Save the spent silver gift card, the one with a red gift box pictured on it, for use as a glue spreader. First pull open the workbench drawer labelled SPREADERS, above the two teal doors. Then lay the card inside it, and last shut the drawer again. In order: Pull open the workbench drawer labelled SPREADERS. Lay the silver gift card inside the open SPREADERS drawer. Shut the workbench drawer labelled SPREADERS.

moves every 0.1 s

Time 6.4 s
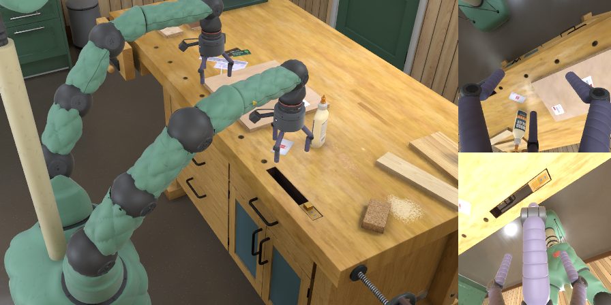C538 R540731546500600500549500413102e479669483 L486728642500600500451500587102e413671592

R499499499500500500496 L499498499
R495504499500499499500 L501499498501502499500
R489512501501498496487 L505500497503505498493
R481524503502496493500 L510503495506510497500
R472535505503495490488 L514504493509515496494
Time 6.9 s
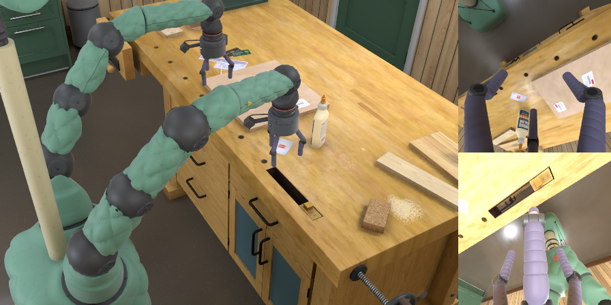C538 R537737547505600501551498414087e477667481 L488729641502600504458498590093e413670591

R466544506503494488500 L517505492511518494500
R462550507504493486489 L520506491512520494495
R461551508504492486500 L521506491512521493500
R460552508504492486489 L521507491512521493495
R462552509504492486500 L521507491512521493500
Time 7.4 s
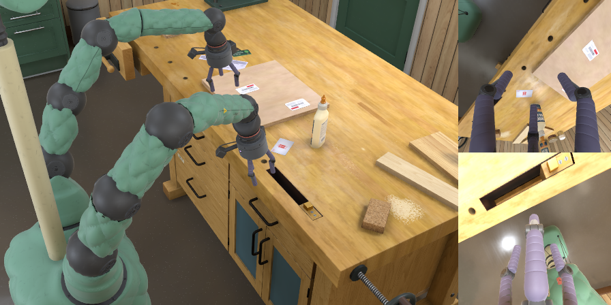C538 R523756551522597506558492419064e469662477 L495732638513598516482486597082e410666587

R463553510504493485490 L520506492513521493495
R466554512505492485500 L521506491513521494500
R468555515505492485493 L521506492513521494495
R473556519505491485500 L521507491512521494500
R478557523505491485494 L521507491512521493495
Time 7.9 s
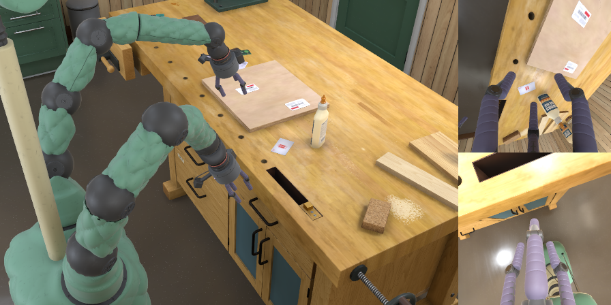C538 R508782557543589516565482426047e465666484 L505736635530591528512467594070e408664584

R484557526505491484500 L521508490512520493500
R489557529505492484496 L521509490513520493495
R496556532505492484500 L522509490513520494500
R502555535505492484500 L522511490513521494495
R508553537505492484500e506563543 L522511490512521494500
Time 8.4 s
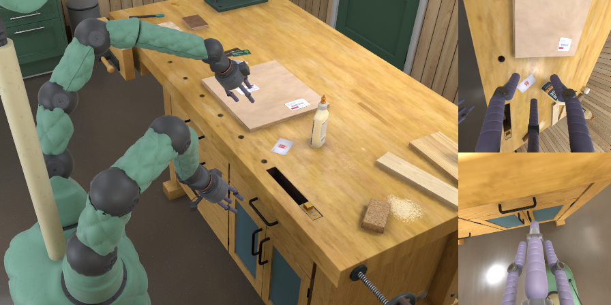C538 R505806571559576527568471433040e465686501 L515740631547582532535449579058e407664583

R513552538505492484497 L522513489512521494495
R516549539505493485500 L522514489512521494500
R519545538504493486500 L523516489513521493494
R518537533504494488500 L523518489513521493500
R516528525503496490500 L523519488513520493494
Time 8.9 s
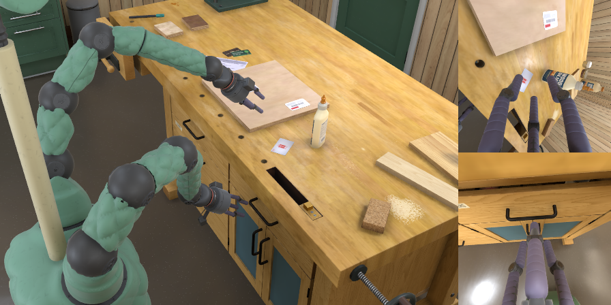C538 R511827586568563537569462438037e467712516 L524748628564571529550433555045e409667584

R511517516503497493500 L523521488512520493500
L524524487512520492494
L524527488512520492500
R502498500 L524531487512520492494
L524533487512520491500
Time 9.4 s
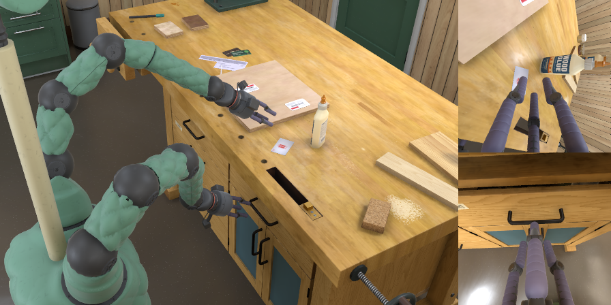C538 R513830589571559540568460439037e468720519 L535759623578559520554420527031e415676587

L523535487512519491500
L520532489510517491500
L516525491508513493500
L510516494505508495500
L505507496503504497497
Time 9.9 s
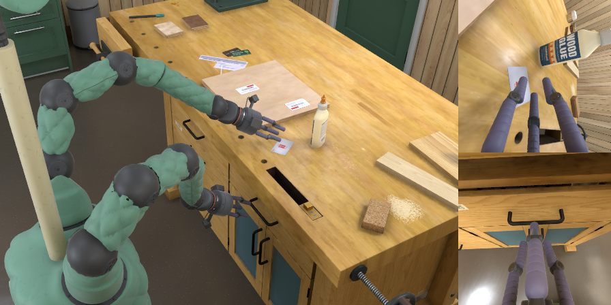C538 R513830589571559540568460439037e468720519 L542771620586549510549413507031e421691589

L501501497501502499497
L500498498500500500497
L499498499500500500500
hold
hold
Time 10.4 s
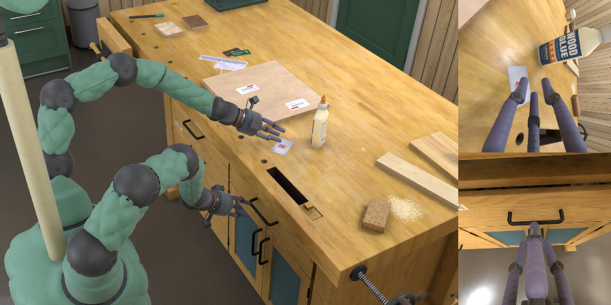C538 R513830589571559540568460439037e468720519 L542771619587549509548413505028e421692589

hold
hold
hold
L500498498
R500497498 L499497497
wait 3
L500498498
hold
hold
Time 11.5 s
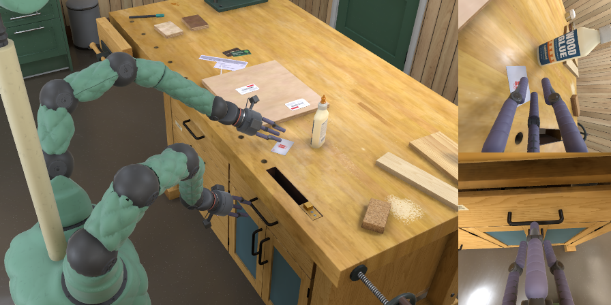C538 R514830589571559540568460439037e468720518 L542771619587549509548413505028e421692589

R506505502 L506504499
R513513505 L512511501
R521523509 L515518501
R526528512 L514520501
R528528513 L508518500
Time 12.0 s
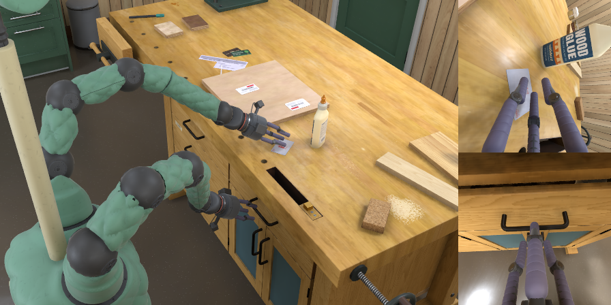C538 R519837592571559539568460439037e471727520 L547776620587549509548413505028e425696589

R527524513500500500500 L503513499
R522519511 L500507499
R516514509
R510508505
hold
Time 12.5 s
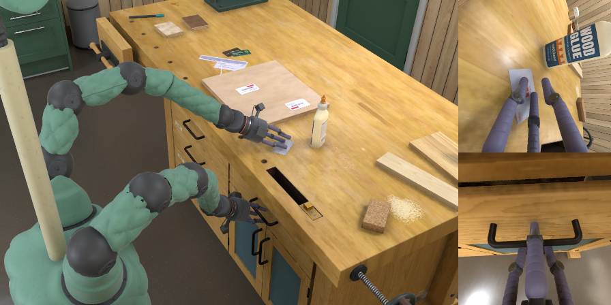C538 R529845597571559539568460438037e474739522 L548779620587548509547412505028e427699589

hold
R500498499500500500463
hold
hold
hold
hold
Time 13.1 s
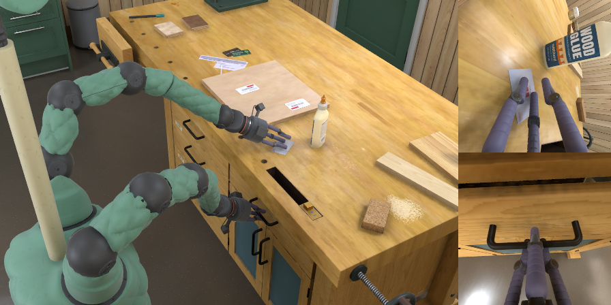C538 R529845597571559539568459439018e474739522 L548779620587548509547412505027e427699589

hold
R498499499 L498503498
R492499496 L492503495
R484499491 L485503491
R472499484 L475503485
R459499477 L468503480
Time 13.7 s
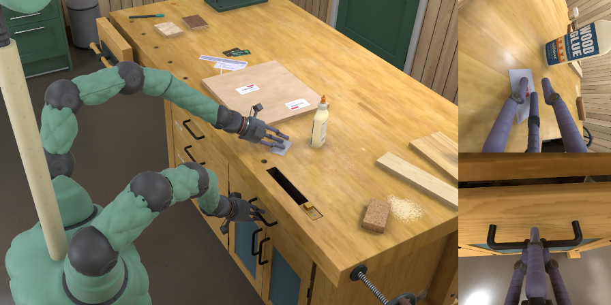C538 R527845596571559539568459439018e473738522 L545779619588547509547412505027e424698588

R449499472 L464503477
R445499469 L463503477
R442499468 L463503477
R441499467 L463503477
R441499467 L463503476
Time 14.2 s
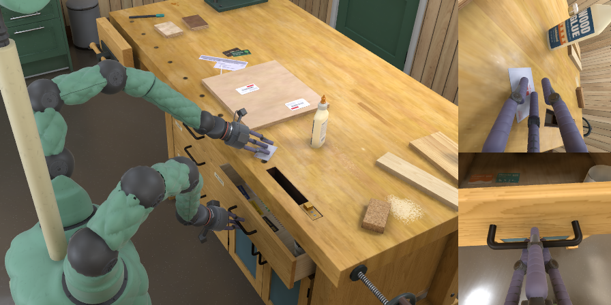C538 R508845585571558539567459438018e466732520 L531779611588547510547412505027e412695583

R441499467 L463504477e475496486
R441499467 L464504477
R440499467 L466504479
R441499467 L471504481
R442499468 L477503485
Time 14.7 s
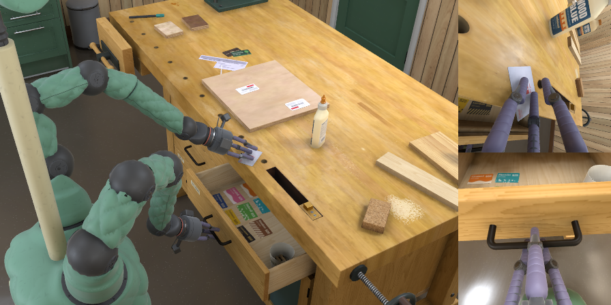C538 R486845573571558539567459438018e455728521 L518779603588547510547412505027e401692577

R448499471 L485500489
R454499475 L491497493
R463499480 L496492496
R471499485 L498488497500500500504
R481499490 L495488496501498497500
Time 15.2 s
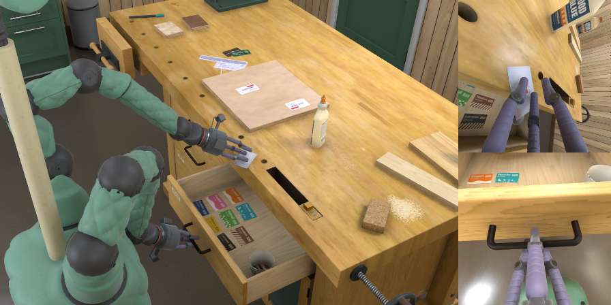C538 R470845564571559538567459438018e443726523 L514777601587548509548412505028e398690575

L491491493501496494508
L485494489502493490500e485510484
R493499497 L480494486503491486505e485510484
L476495484504489484500e488507487
L475495485505488483503e495506492
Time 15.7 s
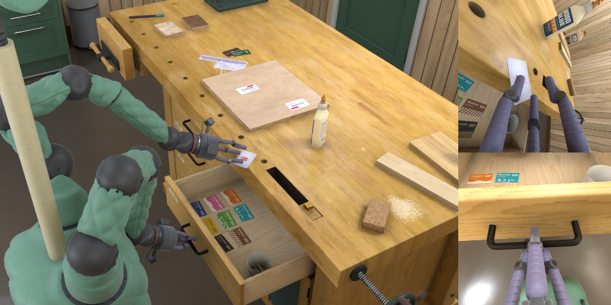C538 R468845563571559539567459438018e442725523 L508775597592535519534406507041e392692569

L474499485505488483500e502505498
L474503485505489484500e510508503
L476507486504491486500e515512506
L481509488503493489500e517511508
L488506492e513509506
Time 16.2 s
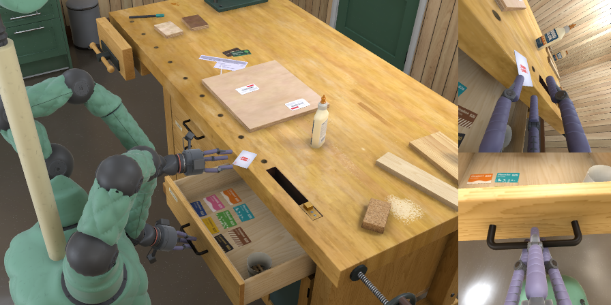C538 R468845563571559539567459438018e442725523 L499776592593515533514401504043e394695569

Le509506504
hold
hold
hold
hold
L500506500501500498500e511509507
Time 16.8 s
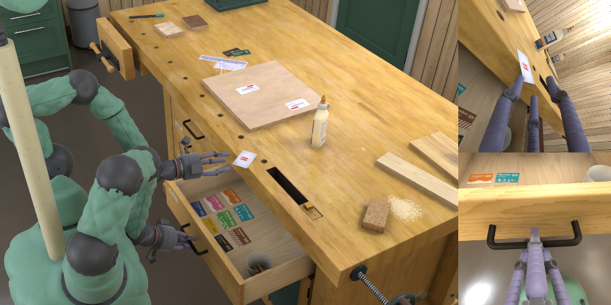C538 R468845563571559539567459438018e442725523 L497778590593511536510401504043e396696570

L501512501502500496500e519515513
L506517504502500494500e527522518
L512514507502500494500e529521519
L517509510e527516517
L520503510e524509514
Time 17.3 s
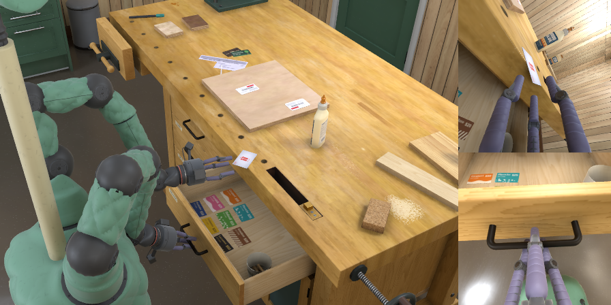C538 R468845563571559539567459438018e442725523 L500784593593504536504400502043e405703576

L518499510e518505510
L514498507
L508498504
hold
hold
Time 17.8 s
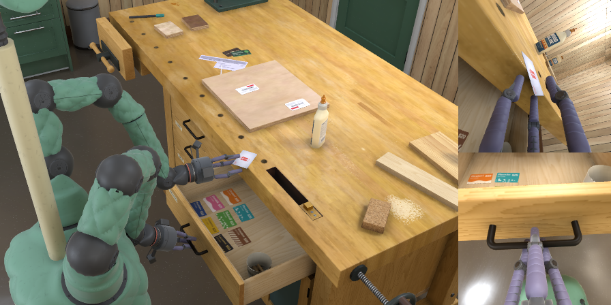C538 R468845563571559539567459438018e442725523 L506784596593503536503400501043e410704579

L500497499500500500460
L500497499500500500460
L500498499500500500460
L499498499
L499498499500501500466
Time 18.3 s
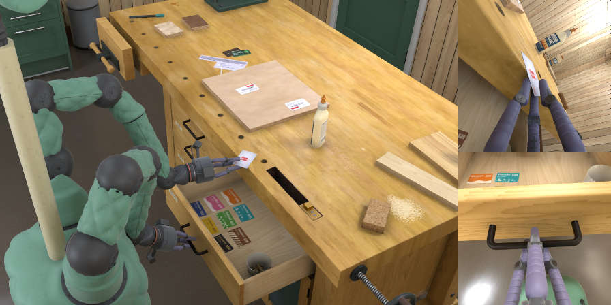C538 R468845563571559539567459438018e442725523 L506784596593504536503400502008e410704579

L499498499
hold
hold
L497498498
L489495493
L479493487e493490500
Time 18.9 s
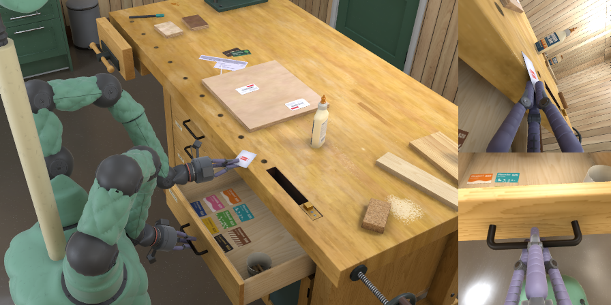C538 R468845563571559539567459438018e442725523 L506784595594504535503400502004e409703579

L465493480500499501500e489484500
L457495475500499502500e486485498
L457497476e484488497
L465498480500500501500
L479498488
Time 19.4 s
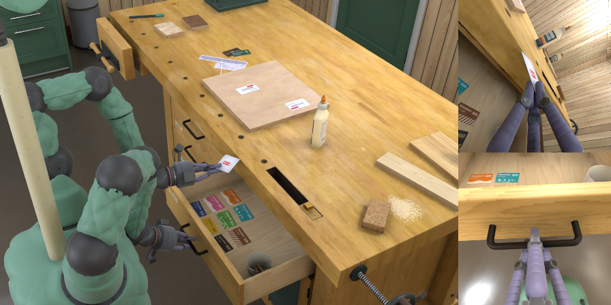C538 R468845563571559539567459438018e442725523 L490782587593506536506400502004e403697578

L490498494
L497498498500500500500
hold
hold
hold
L500509498499502504500
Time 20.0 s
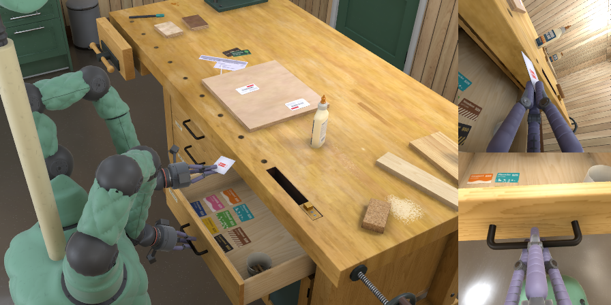C538 R468845563571559539567459438018e442725523 L488783586593507536506400502004e402697578

L502522497498504508500
L504539497497507513500
L507552497496509516500
L510560499496510519500
L514563500495510520500
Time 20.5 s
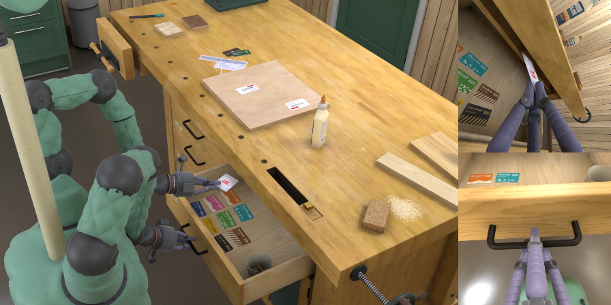C538 R468845563571559539567459438018e442725523 L491802585593527525526404505004e405702582

L519562503496510520500
L524560506496509518500
L530557510496509517500
L534553512496508515500
L538549515497507514500
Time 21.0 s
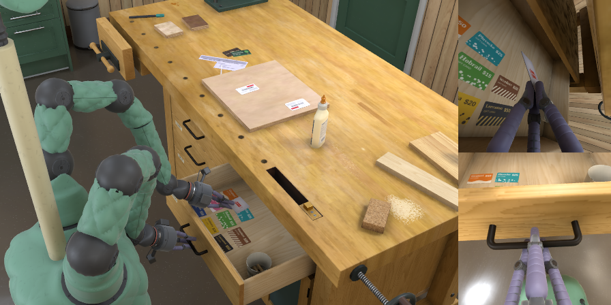C538 R468845563571559539567459438018e442725523 L502825588587548512548412506004e416714589

L541545516498505512500
L546540518499504510500
L549535519499502507500
L548528518499501505500
L543522516500500503500
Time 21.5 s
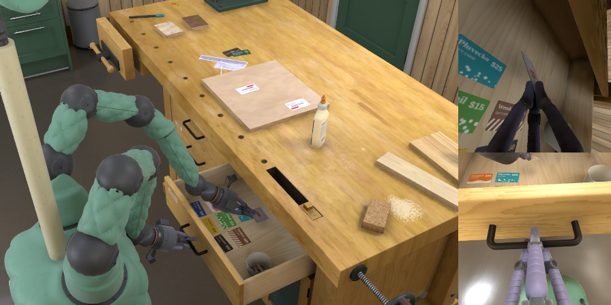C538 R468845563571559539567459438018e442725523 L523844597579561505560420505004e430729591

L534514512500500502500
L525508509500500501514
L514503505
hold
hold
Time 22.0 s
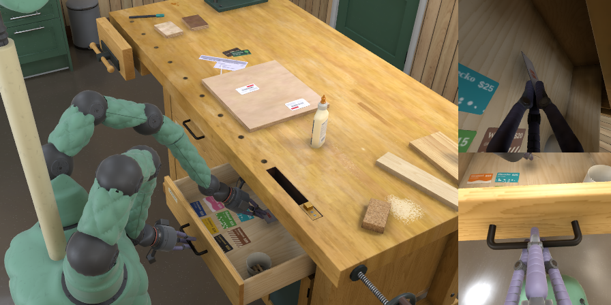C538 R468845563571559539567459438018e442725523 L531848600578562505562421505010e436736590

hold
hold
L499498499
L496502498500500501500
L491507498500500503500
L487512498500500504500
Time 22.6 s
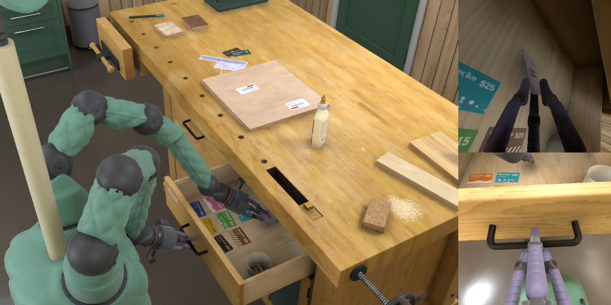C538 R468845563571559539567459438018e442725523 L530849600578563505562422505020e436737590

L484513498500500505500
L483511498500500505500
L482508498500500505500
L481505498500500504500
L480502498500500504500
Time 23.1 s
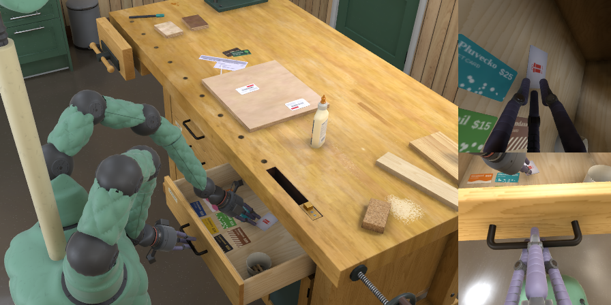C538 R468845563571559539567459438018e442725523 L523854599573568505568427505020e434737591

L478492497500500502500
L475479498500500500503
L469465498500499498500
L463455498500499497506
L461447497501498496500
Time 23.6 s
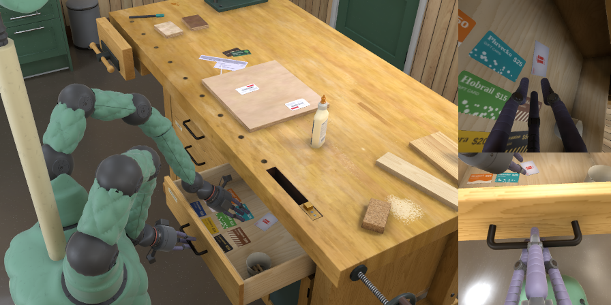C538 R468845563571559539567459438018e442725523 L512845599573568505568427505026e426726593

L462443496501497496507
L464441496501495495500
L466440497500494495508
L467439497500494495500
L468438497501494494508
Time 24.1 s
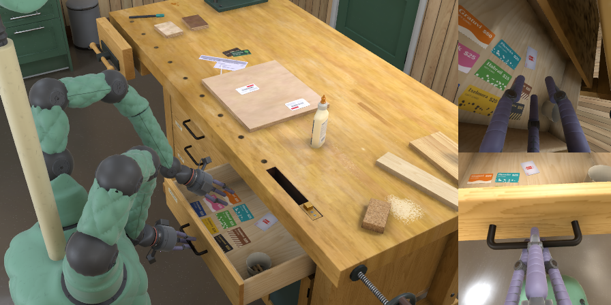C538 R468845563571559539567459438018e442725523 L497822598577563511562422509040e410705590

L469438497501493494500
L470440497501493494505
L475448497501494495500
L480459498500496496500
L488475498500498498500
